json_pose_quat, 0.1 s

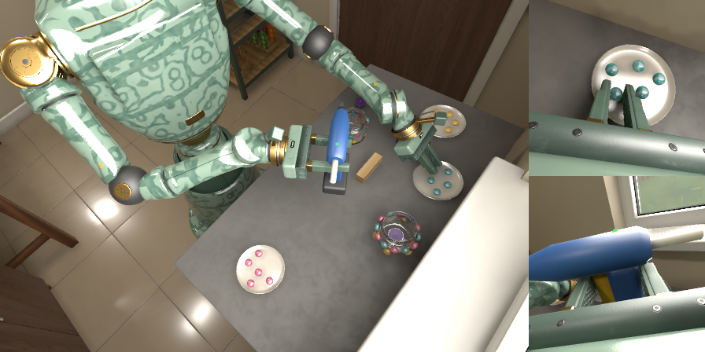R 563 174 1036, 73 68 0, 68 -73 1, 50. L 641 428 821, 68 20 -71, 28 -96 0, 18. Base. Camera 845 -118 1625, -50 19 -84, 57 80 -16
{"right": {"position": [0.563, 0.174, 1.036], "rotation": [0.257, -0.657, -0.260, -0.660], "gripper": 0.050}, "left": {"position": [0.641, 0.428, 0.821], "rotation": [0.053, -0.915, -0.132, -0.376], "gripper": 0.018}, "base": [0.000, 0.000, 0.000]}

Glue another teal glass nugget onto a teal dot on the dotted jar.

{"right": {"rotation": [0.258, -0.656, -0.259, -0.660], "gripper": 0.048}, "left": {"position": [0.641, 0.428, 0.823], "rotation": [0.053, -0.915, -0.132, -0.377], "gripper": 0.015}}
